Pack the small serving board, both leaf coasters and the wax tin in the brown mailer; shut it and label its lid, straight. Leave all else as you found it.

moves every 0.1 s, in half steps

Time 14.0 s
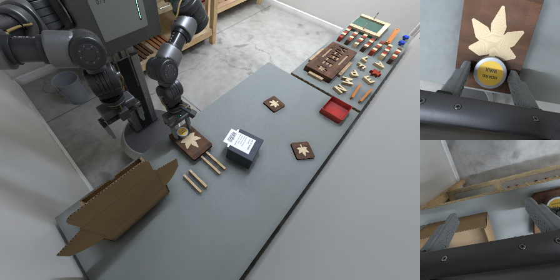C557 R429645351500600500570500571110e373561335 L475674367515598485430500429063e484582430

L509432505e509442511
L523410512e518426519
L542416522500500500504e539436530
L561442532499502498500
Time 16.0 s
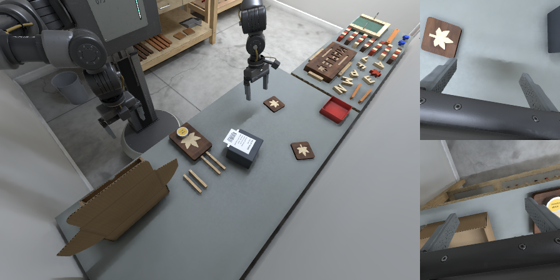C557 R429645351500600500570500571110e373561335 L561655411523593472424499435105e534566487

L599500553496502495504
L595504548496504495500e518528543
L583518543
L568538537497500497500
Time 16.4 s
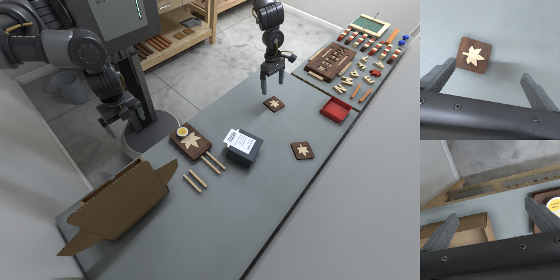C557 R429645351500600500570500571110e373561335 L580656421525592469422500437109e537571495

L549560527
L534576519499500498500
L522564510
L509534505
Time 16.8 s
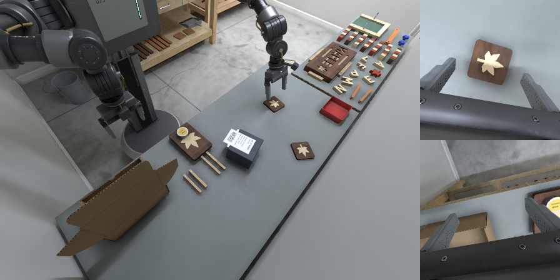C557 R429645351500600500570500571110e373561335 L589670425525592469422500437109e538581495

hold
hold
hold
hold
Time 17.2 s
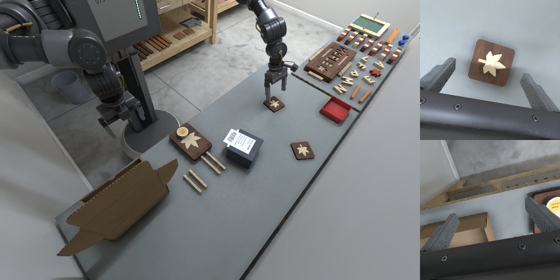C557 R429645351500600500570500571110e373561335 L589670425525591468422500437109e538582495

hold
L504520489500504500500
L505538478500510500500
L504546476500510500500
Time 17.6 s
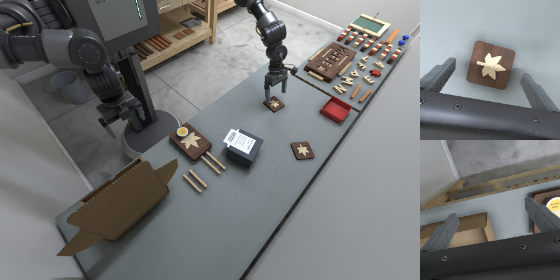C557 R429645351500600500570500571110e373561335 L589674423524592468420500439109e538585492

L504540483500508500500
L502534493
L500528500e497530497
L498516501
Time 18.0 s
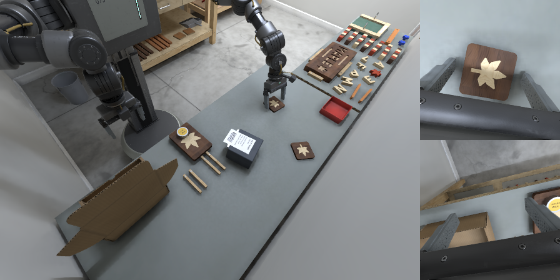C557 R429645351500600500570500571110e373561335 L590681421523592467418500442109e537592488

hold
hold
L499500498500500500460
L500500500500500500460
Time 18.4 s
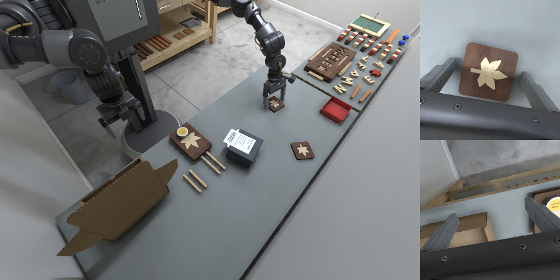C557 R429645351500600500570500571110e373561335 L590682421523592467418500442109e537593488

L500500500500500500460
L500500500500500500460
L500500500500500500460
L500500500500500500490
